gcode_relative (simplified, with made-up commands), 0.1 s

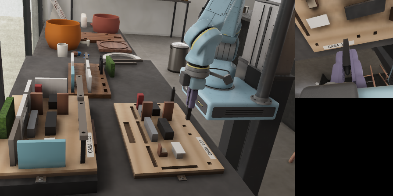R 373 457 150, 0 0 -100, 0 -100 0, 10. Base. Camera 719 1223 508, -24 -89 -40, -97 22 11

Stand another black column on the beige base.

G91 G1 X-6.5 Y20.6 Z-10.9 A0.0 B0.0 C0.0 S7.5
